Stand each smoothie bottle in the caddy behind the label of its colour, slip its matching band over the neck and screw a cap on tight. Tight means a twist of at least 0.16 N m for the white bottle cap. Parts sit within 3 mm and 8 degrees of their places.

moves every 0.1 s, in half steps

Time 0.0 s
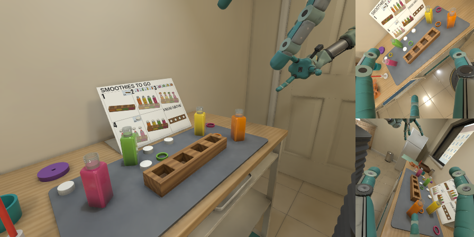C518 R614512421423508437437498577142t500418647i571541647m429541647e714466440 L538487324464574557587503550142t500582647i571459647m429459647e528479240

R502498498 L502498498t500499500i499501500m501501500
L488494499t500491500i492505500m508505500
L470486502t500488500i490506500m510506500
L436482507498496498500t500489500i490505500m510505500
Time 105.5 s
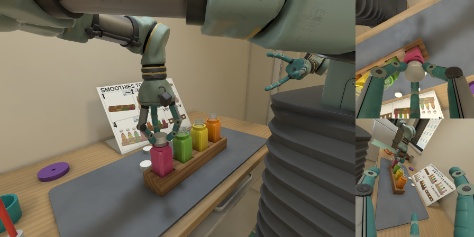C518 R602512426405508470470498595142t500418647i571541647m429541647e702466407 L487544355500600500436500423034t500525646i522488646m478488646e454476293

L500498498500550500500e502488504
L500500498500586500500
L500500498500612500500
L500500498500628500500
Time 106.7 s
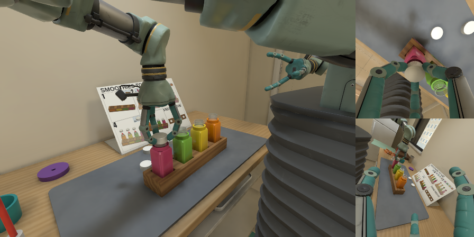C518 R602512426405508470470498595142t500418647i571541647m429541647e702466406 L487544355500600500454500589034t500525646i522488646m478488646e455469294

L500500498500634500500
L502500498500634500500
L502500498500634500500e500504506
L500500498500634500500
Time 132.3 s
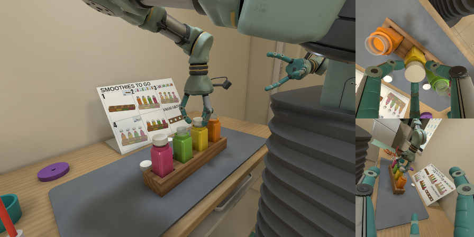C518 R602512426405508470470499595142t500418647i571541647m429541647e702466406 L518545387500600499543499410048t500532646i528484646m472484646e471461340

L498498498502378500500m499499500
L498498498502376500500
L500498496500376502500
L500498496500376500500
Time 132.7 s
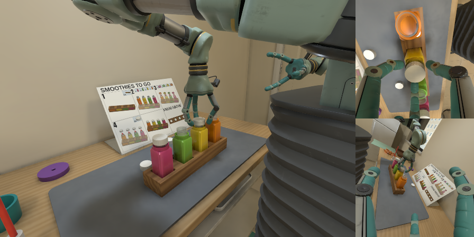C518 R602512426405508470470499595142t500418647i571541647m429541647e702466406 L518545387500600499596500472051t500534647i529484646m471483646e470465339

L500498498500376500500
L500498498502378500500
L500498498500378502500
L500498496500378502500
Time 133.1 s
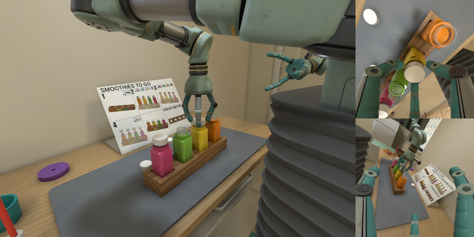C518 R602512426405508470470499595142t500418647i571541647m429541647e702466406 L518545387500600500589500545051t500534647i529484646m471483646e469469339

L498498496500376500500
L498498496500376500500e496520500
L498498498500376500500
L500498498500378502500
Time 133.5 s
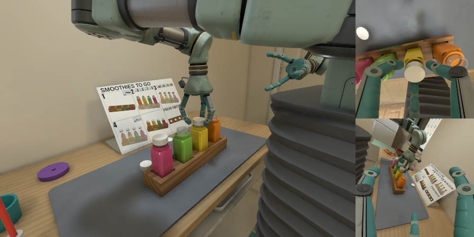C518 R602512426405508470470498595142t500418647i571541647m429541647e702466406 L518545387500600499534501594051t500534647i529484646m471483646e468472339

L500498498500378502500
L500498496500378502500
L498498496502376500500
L498498496502376500500
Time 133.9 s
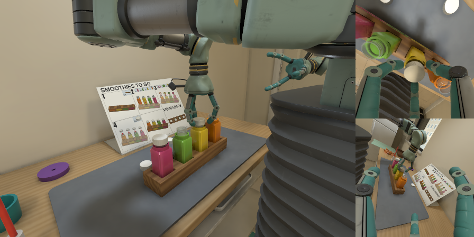C518 R602512426405508470470499595142t500418647i571541647m429541647e702466407 L518545387500600499461501592051t500534647i529484646m471483646e467477339

L500498498502378500500
L500498498500390500500
L500498498500406500500
L500498498500432500500
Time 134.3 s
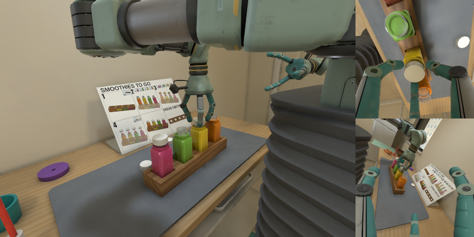C518 R602512426405508470470498595142t500418647i571541647m429541647e702466406 L518545387500600500414500552051t500534647i529484646m471483646e467482339

L500498498500454500500t500495500i497502500m503502500
L500500496500476500500t500487500i490506500m510506500
Li490506500
Lt500494500i494503500m509505500
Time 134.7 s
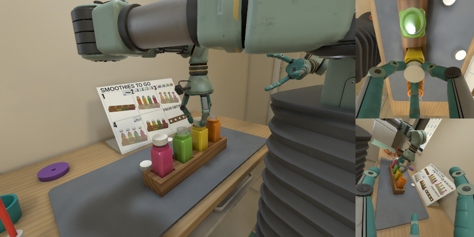C518 R602512426405508470470499595142t500418647i571541647m429541647e702466407 L518545387500600500404500526038t500526647i524486647m476486647e467483339

L500500498t500495498i494503498m504503498
Lt500485493i483510491m515509492
Lt500477489i473516484m525515485
Lt500477489i473516484m526515485
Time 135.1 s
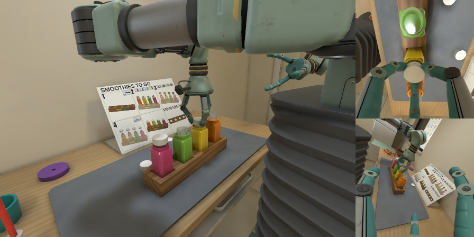C518 R602512426405508470470499595142t500418647i571541647m429541647e702466407 L518545387500600500404500526034t500524647i522487646m478487646e467483339

L498498496500504500500t500482492i479513489m520512489
L498498496500524500500
L500498496500550500500
L500498498500584500500
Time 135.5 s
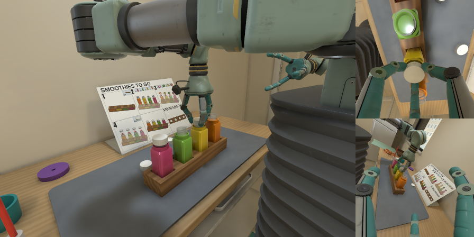C518 R602512426405508470470499595142t500418647i571541647m429541647e702466407 L518545387500600500408500538034t500524647i522487646m478488646e467482339

L500500498500610500500
L500500498500626498500
L500500498500630498500
L500498496500632498500t500480491i477515487m523512488
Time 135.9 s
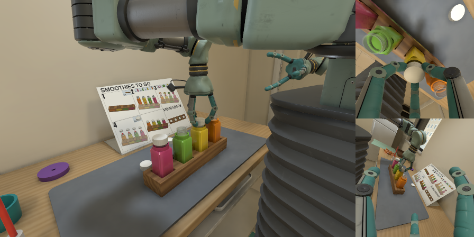C518 R602512426405508470470498595142t500418647i571541647m429541647e702466407 L518545387500600499455501589034t500524647i522487646m478488646e467478339

L500498496500632500500t500478489i474517484m526514485
L498498496500632500500t500476488i472518482m529515483e508468504
L498500496500632500500
L498500498500632498500
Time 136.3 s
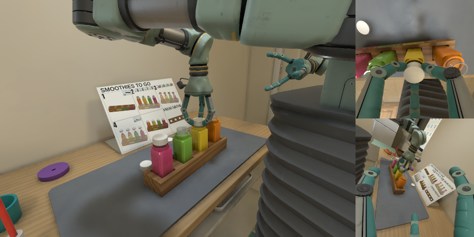C518 R602512426405508470470499595142t500418647i571541647m429541647e702466406 L518546387500600499543501590034t500524646i522487646m478487646e468472339

L500498498500632498500
L498498498500632498500
L498498498500630500500
L498498498500620500500
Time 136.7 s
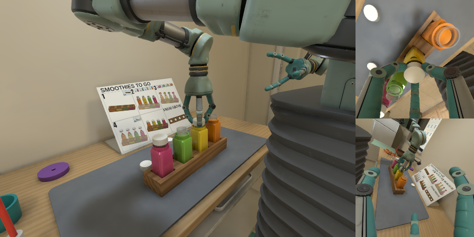C518 R602512426405508470470499595142t500418647i571541647m429541647e702466406 L518546387500600499595501533034t500524646i521486646m477488646e469468339

L498500498500604500500
L498498498500582498500i475521483m530513483
L498498496500566498500
L498498496502556500500i478523484m533510482
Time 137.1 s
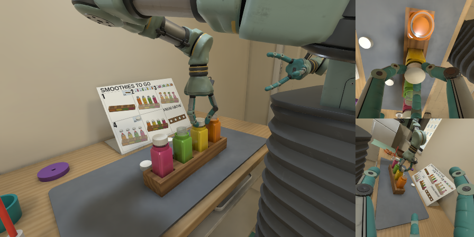C518 R602512426405508470470499595142t500418647i571541647m429541647e702466406 L518546387500600499599500484034t500524647i517484645m474492646e470466340

L498498496502554500500i480524484m535508482
L498498496500554500500i483526485m537505482
L496498496500552500500i484529484m538503482
L498498496500494500500t499476488i486531484m539501482
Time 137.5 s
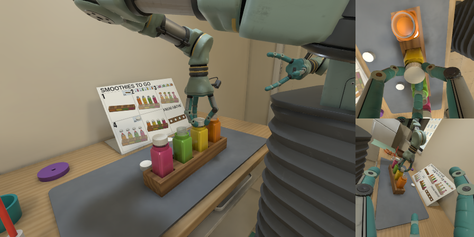C518 R602512426405508470470498595142t500418647i571541647m429541647e702466406 L518546386500600499590499456034t500524647i515480645m475497645e470465340

L500496500502476500500t499476488i485535483m536497484
hold
Lt499476488i482535482m534497484
Lt499476488i482535481
Lt499481491i483528486m527500488
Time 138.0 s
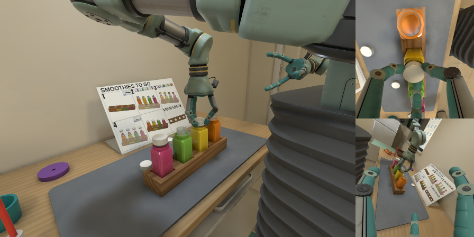C518 R602512426405508470470498595142t500418647i571541647m429541647e702466407 L518546386500600499595500470033t500524647i519481646m477494645e470465340

L500496502t500494497i493508497m508501497
L500494502t500501500i500499500m499500500
Lt500502500i502499500m499498500
Lt500502500i504499500m499497500
Lt500503500i504500500m498497500
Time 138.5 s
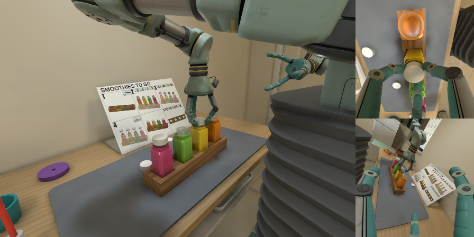C518 R602512426405508470470499595142t500418647i571541647m429541647e702466406 L518545387500600500595500469039t500526647i520479646m474494646e470465340

Lt500510500i511499500m492491500
Li509501501m491490501
Li507501500m493491500
Li503502500m499494501
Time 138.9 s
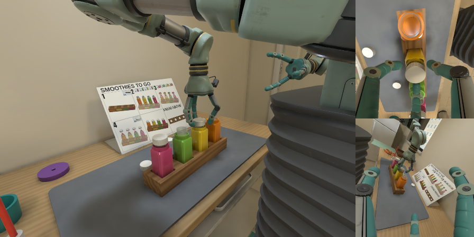C518 R602512426405508470470499595142t500418647i571541647m429541647e702466406 L518545387500600500595500469057t500536647i530480647m466484646e470465340

Lt500494500i496505500m507500500
Lt500488500i490507500m511504500
Lt500487500i490507500m511505500
Li490506500m510506500
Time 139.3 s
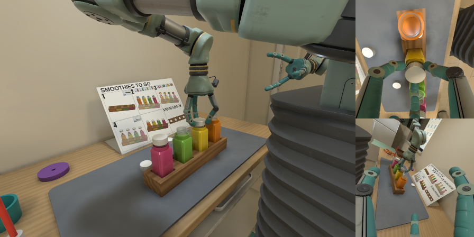C518 R602512426405508470470499595142t500418647i571541647m429541647e702466406 L518545387500600500595500469040t500527647i523486647m474485647e470465340

Lt500500499i495503500m503502500
Lt500493497i494504497m507504497
Lt500483493i483509491m518510491
Lt500476489i475514484m526515485
